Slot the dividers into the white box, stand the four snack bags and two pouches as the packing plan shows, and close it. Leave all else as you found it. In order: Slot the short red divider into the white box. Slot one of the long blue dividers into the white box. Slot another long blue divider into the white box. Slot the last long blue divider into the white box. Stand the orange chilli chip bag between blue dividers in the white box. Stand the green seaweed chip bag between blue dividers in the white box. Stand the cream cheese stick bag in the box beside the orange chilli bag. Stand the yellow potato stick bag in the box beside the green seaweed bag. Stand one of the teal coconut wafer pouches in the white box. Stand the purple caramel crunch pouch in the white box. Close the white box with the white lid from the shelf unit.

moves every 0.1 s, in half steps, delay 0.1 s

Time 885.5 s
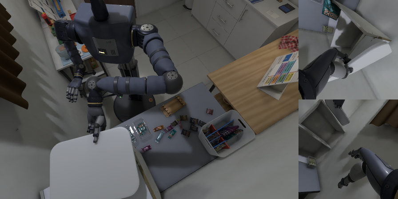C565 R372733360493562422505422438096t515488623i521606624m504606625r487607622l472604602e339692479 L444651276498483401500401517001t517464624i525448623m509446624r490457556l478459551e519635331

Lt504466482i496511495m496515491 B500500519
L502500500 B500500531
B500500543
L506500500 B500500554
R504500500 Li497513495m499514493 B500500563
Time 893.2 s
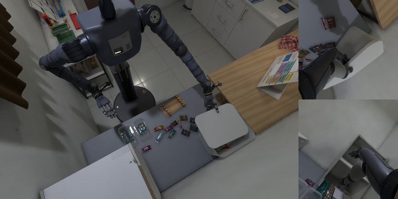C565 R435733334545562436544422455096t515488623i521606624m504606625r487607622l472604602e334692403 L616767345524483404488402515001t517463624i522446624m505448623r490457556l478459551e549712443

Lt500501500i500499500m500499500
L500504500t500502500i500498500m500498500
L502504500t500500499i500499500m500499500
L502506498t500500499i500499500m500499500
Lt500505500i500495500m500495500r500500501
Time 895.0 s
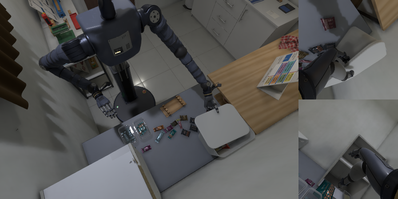C565 R435733334545562436544422455096t515488623i521606624m504606625r487607622l472604602e334692403 L616769345524482404488402515026t516474625i523433625m507433625r490460566l478461560e548713439

L500500500
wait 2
L500500500500504502500t499499500
L500498500500510506500
L500496502498512508500t500494499i500502500m500502500r500500499l501500499
L498496502498514510500t500498500i500501500r500500499l501500500
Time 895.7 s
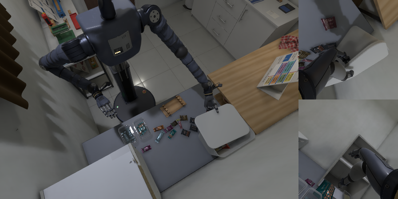C565 R435733334545562436544422455096t515488623i521606624m504606625r487607622l472604602e334692403 L616769345519483403493402516024t515473625i523434625m507433625r490460566l479461560e550711438

L498498500498512508500t500495499i500502500
L500498500498508504500t500501500i501500500r500500501
hold
hold
hold
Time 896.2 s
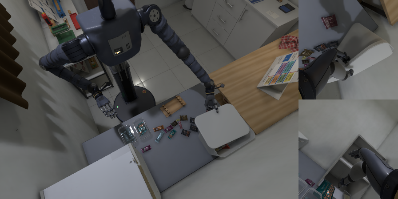C565 R435733334545562436544422455096t515488623i521606624m504606625r487607622l472604602e334692403 L615769345513482403498402518021t515471624i524435625m507435625r490460566l479461560e552709434

Lt500496500i500505500m500504500
hold
Lt500496500i499506500m500504500
Lt500496500i499506500m500504500
Lt500496500i500506500m500504500
Lt500496500i500506500m500505500
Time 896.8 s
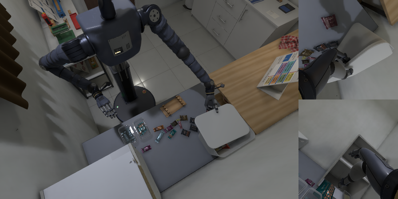C565 R435733334545562436544422455096t515488623i521606624m504606625r487607622l472604602e334692403 L615769345514482403498402518010t515466624i523442626m507440625r490460566l479461560e552709434

L500500500t500501500i500506500m500505500
Lm500505500
Li500501499m500505500
Lt500492498i499505498m500502499
Lt502478493i497510496m499507496r500500497l500500498
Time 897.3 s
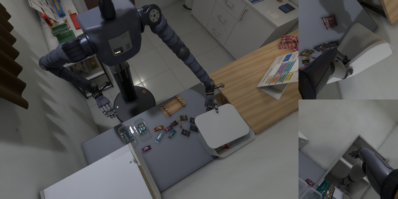C565 R435733334545562436544422455096t515488623i521606624m504606625r487607622l472604602e334692403 L615769345514482403498402518006t515468625i524448626m507447625r490460566l479461560e552709434

Lt504466485i496516493m498512492
L500496500t505465482i495519491m498515490r500500497l500500497
L500492500t505465482i494519491m500516490r500500497l501500497
L500490500m501515491r500500497
L500488500t504466483i494520491m499515492r500500497l501500498
